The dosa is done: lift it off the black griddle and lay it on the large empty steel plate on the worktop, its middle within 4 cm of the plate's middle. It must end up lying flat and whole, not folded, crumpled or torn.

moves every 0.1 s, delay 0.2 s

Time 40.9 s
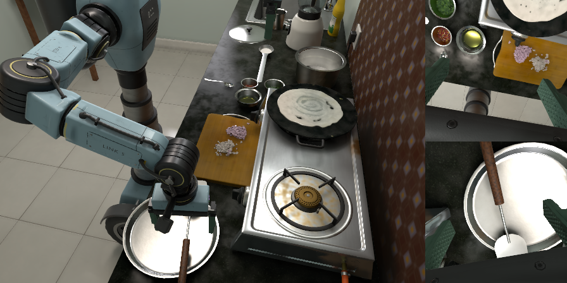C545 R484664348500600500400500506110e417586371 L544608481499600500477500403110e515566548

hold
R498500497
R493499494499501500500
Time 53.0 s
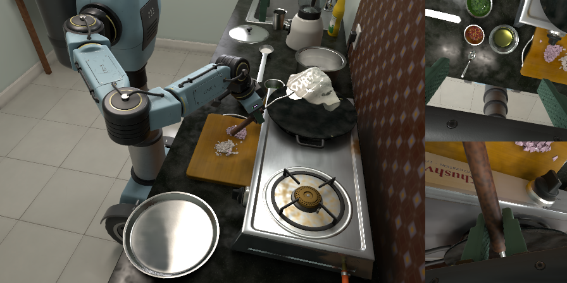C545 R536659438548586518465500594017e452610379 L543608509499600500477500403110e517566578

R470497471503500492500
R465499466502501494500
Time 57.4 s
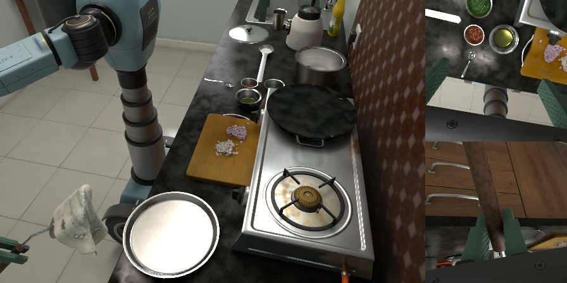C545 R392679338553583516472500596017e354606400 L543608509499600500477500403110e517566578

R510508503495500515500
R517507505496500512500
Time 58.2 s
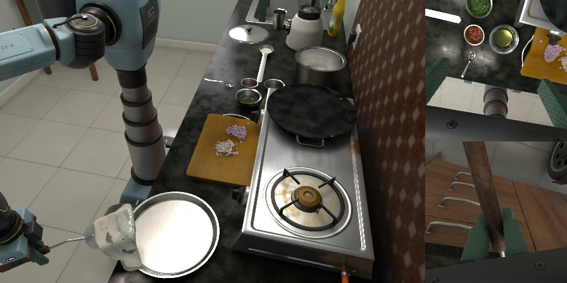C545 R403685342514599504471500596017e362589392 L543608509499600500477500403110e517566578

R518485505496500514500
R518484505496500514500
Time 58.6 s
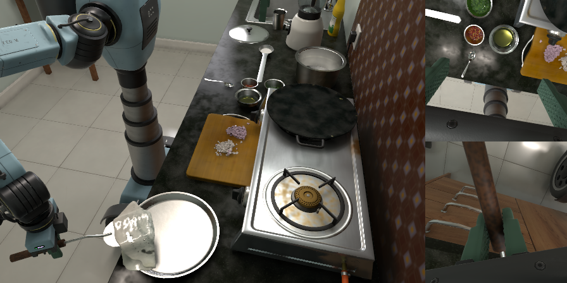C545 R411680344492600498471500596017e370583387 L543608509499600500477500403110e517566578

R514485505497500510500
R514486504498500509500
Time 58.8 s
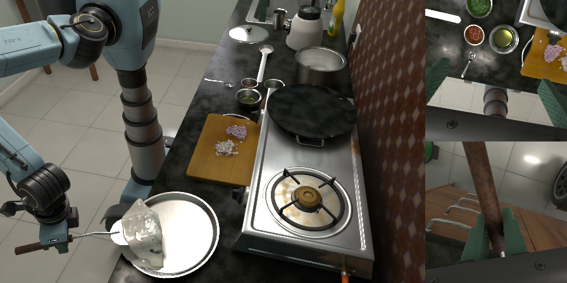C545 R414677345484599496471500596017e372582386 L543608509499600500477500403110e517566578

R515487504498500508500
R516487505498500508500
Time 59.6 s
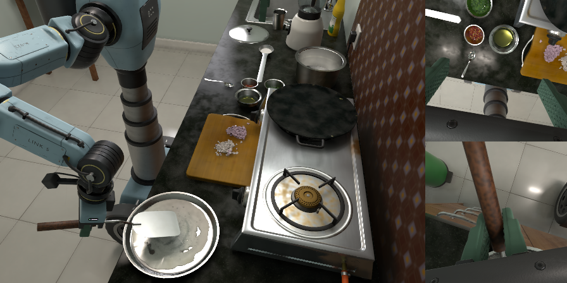C545 R429666350462592489472500596017e385587378 L543608509499600500477500403110e517566578

R507498502
hold
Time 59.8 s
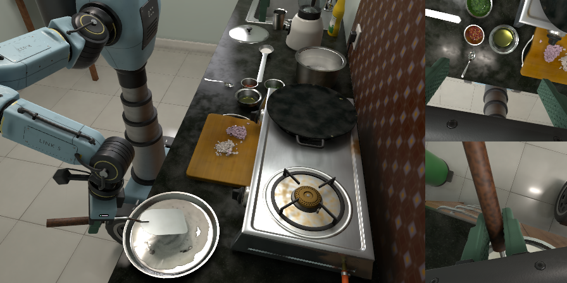C545 R433666351461592489472500596017e387588377 L543608509499600500477500403110e517566578

hold
hold
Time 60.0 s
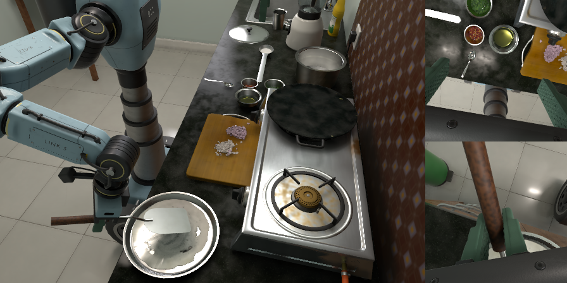C545 R434665351461591488472500596017e388589376 L543608509499600500477500403110e517566578

R502497500500498499500
R506493500501496498500
R511485499502493495500
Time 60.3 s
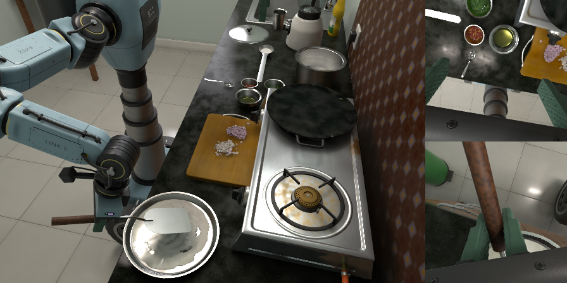C545 R434665351461591488471500596017e387588376 L543608509499600500477500403110e517566578

R516480498503489493500e494500503
R520481498504486492500e495502502
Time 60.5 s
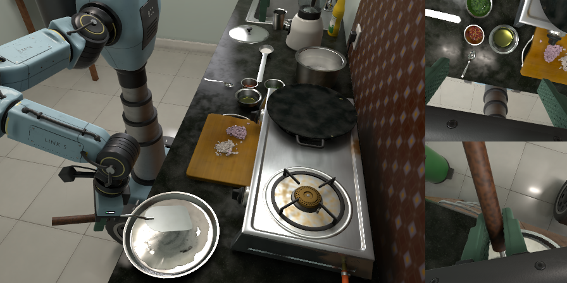C545 R436663351464592488468500595017e387588377 L543608509499600500477500403110e517566578

R522486499505484492500
R524493498504483493500
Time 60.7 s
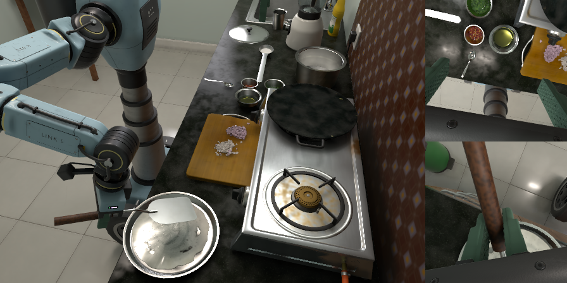C545 R440659350470595487459500591017e386588377 L543609509499600500477500403110e517566578

R525499498503482495500
R525503498503482496500
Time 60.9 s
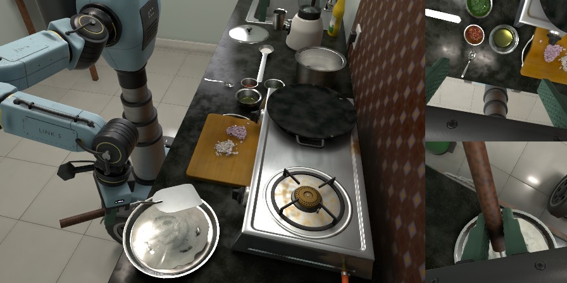C545 R444656350478597487448499585017e386589377 L543608509499600500477500403110e517566578

R525506499504482496500
R524508499503482496500
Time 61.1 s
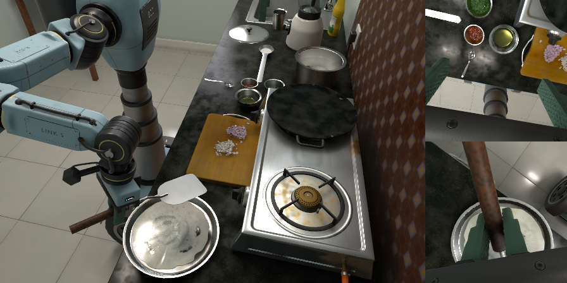C545 R450656350483598487437499577017e388591376 L543608509499600500477500403110e517566578

R524509499503481497500
R525509498503481498500
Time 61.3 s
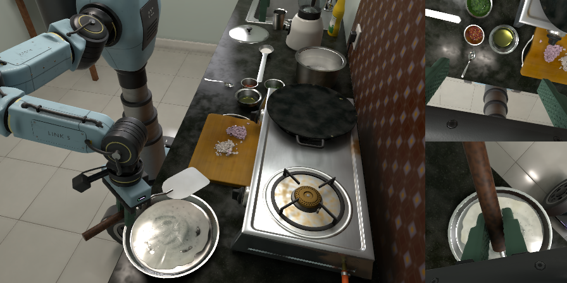C545 R455658349487598488427499568017e391592375 L543608509499600500477500403110e517566578

R525509498503482498500
R524510499503482498500
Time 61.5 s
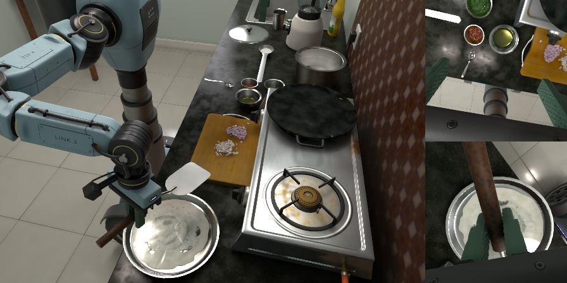C545 R460660349491599488418499557017e394595373 L543608509499600500477500403110e517566578

R524510499503481498500
R524511499503481499500
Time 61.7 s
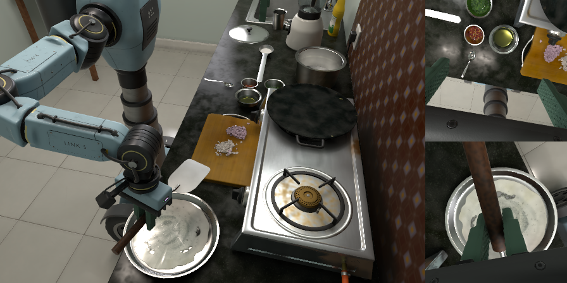C545 R466662349494599490411499545017e398597372 L543608509499600500477500403110e517566578

R524513499503482499500
R524521498503482499500
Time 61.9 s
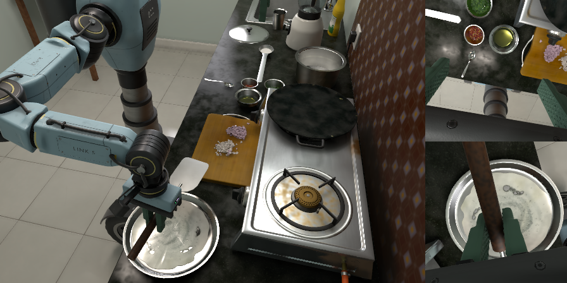C545 R471664348496600492405499532017e402600371 L543608509499600500477500403110e517566578

R523529498503484499500
R516538499501490499500
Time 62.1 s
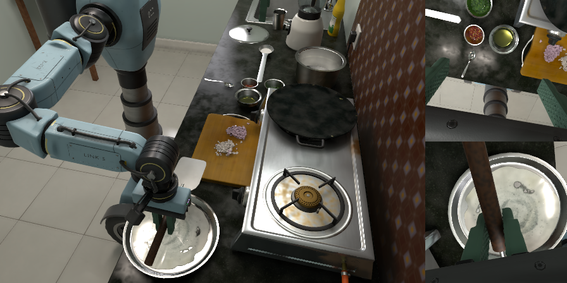C545 R476667348498600494402499519017e407603371 L543608509499600500477500403110e517566578

R509542499500496499500
R503537499
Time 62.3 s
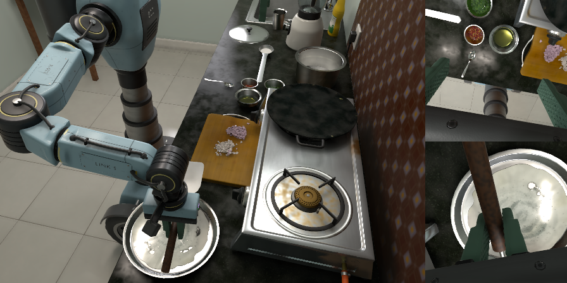C545 R481675348499600496400500508017e411607371 L543608509499600500477500403110e517566578

R501528499
R501519499
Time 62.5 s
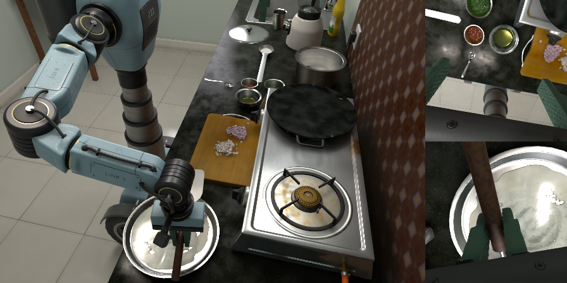C545 R482684348500600496400500506017e414610371 L543608509499600500477500403110e517566578

R500513500
R499507501
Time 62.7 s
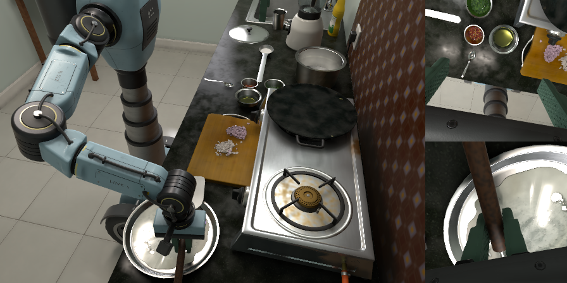C545 R483689347500600496400500506017e415612371 L543608509499600500477500403110e517566578

hold
hold
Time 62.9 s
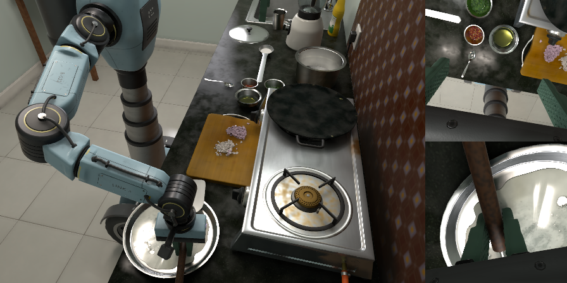C545 R483692347500600496400500506017e415612371 L543608509499600500477500403110e517566578

R500500500500500500523
hold
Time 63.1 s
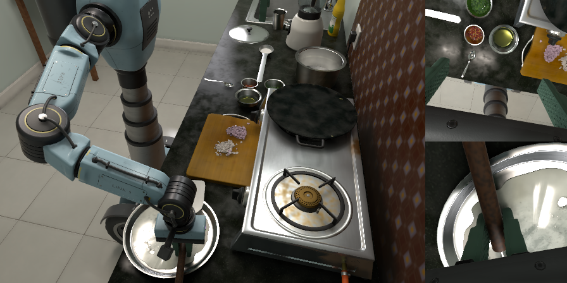C545 R483692348500600496400500506017e415612371 L543608509499600500477500403110e517566578

hold
hold
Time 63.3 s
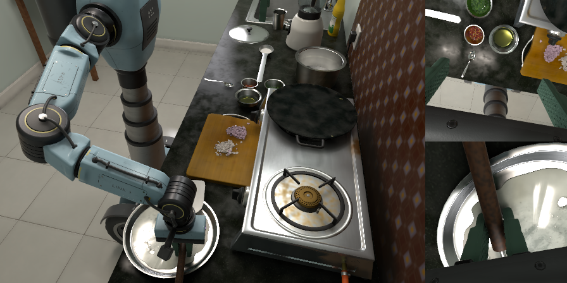C545 R483692347500600496400500506032e415612371 L543608509499600500477500403110e517566578

R500499500
R500495500
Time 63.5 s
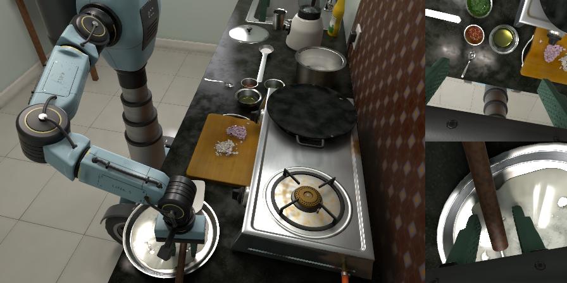C545 R483692348500600496400500506040e415612371 L543608509499600500477500403110e517566578

R501490500
R501482501
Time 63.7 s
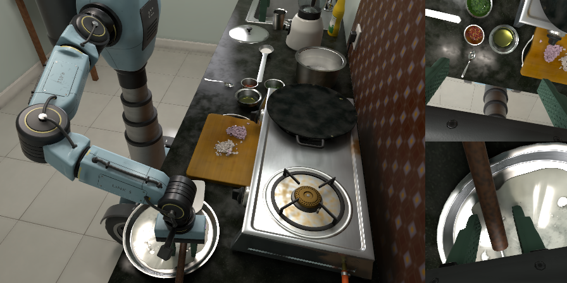C545 R483691347500600496400500506040e415612371 L543608509499600500477500403110e517566578

R500473501
R500464502
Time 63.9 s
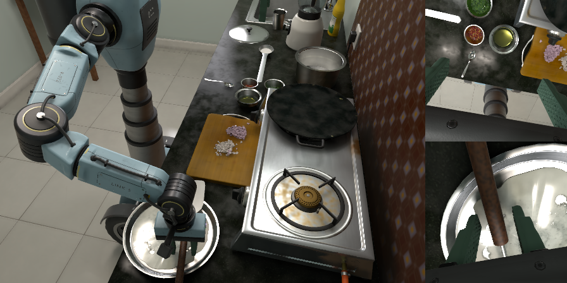C545 R483688348500600496400500506040e414611371 L543608509499600500477500403110e517566578

R500457502500500500523
R501454502
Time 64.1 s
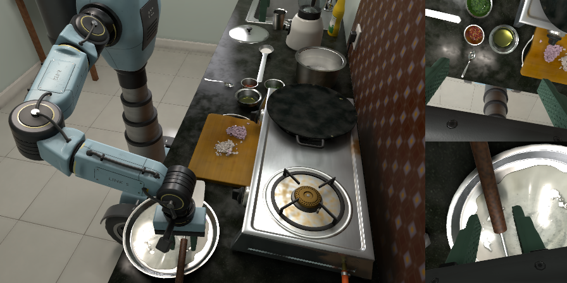C545 R483680348500600496400500506040e412608371 L543608509499600500477500403110e517566578

R500455502500500501540
R500461502500500500527
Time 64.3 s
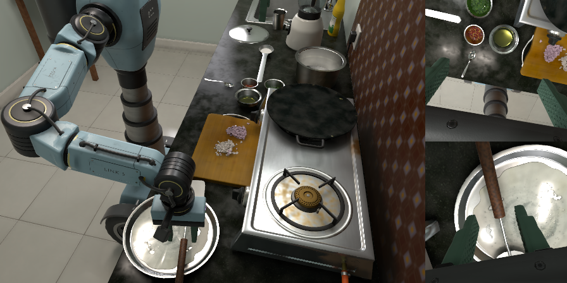C545 R483670348500600495400500506060e411606371 L543608509499600500477500403110e517566578

R500469502500500500536
R500479501
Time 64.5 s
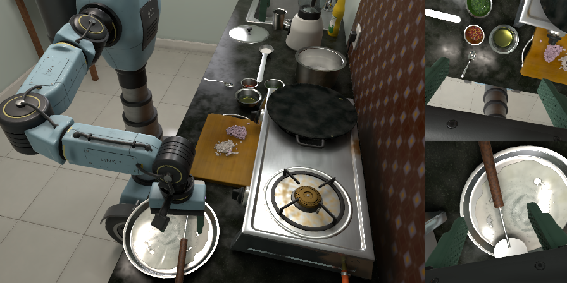C545 R483661349500600495400500506087e410604371 L543608509499600500477500403110e517566578

R501487501
R501494500
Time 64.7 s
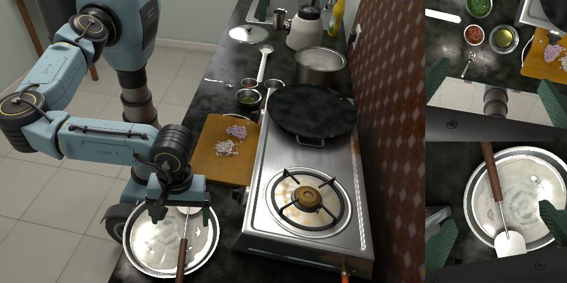C545 R483656349500600495400500506110e410604370 L543608509499600500477500403110e517566578

hold
hold
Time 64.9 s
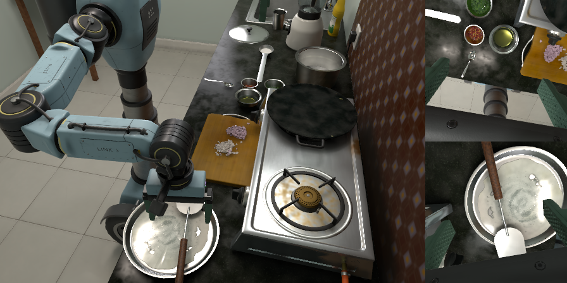C545 R483654349500600495400500506110e410604370 L543608509499600500477500403110e517566578

hold
hold
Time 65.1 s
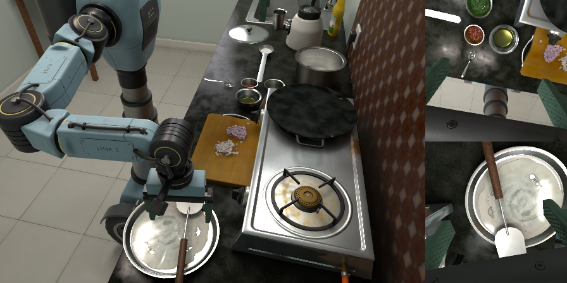C545 R483654349500600495400500506110e410604370 L543608509499600500477500403110e517566578

hold
hold
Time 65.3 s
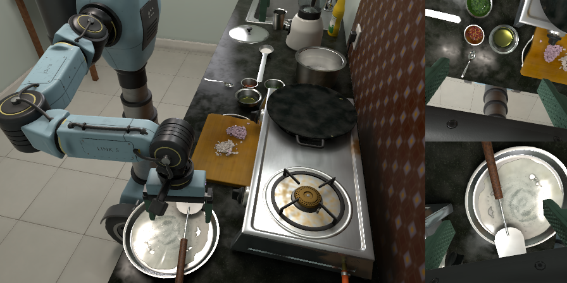C545 R483654349500600495400500506110e410604370 L543608509499600500477500403110e517566578

hold
hold
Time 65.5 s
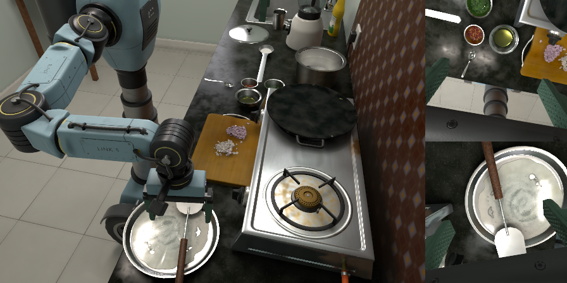C545 R483655349500600495400500506110e410604370 L543608509499600500477500403110e517566578

hold
hold
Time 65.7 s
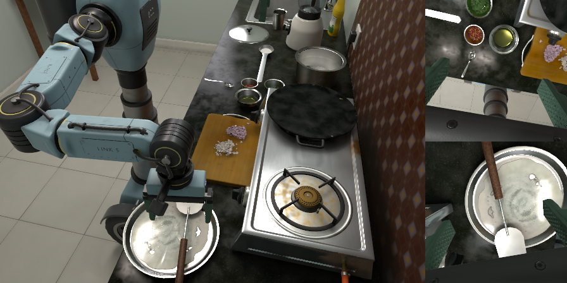C545 R483655349500600495400500506110e410604370 L543608509499600500477500403110e517566578

done
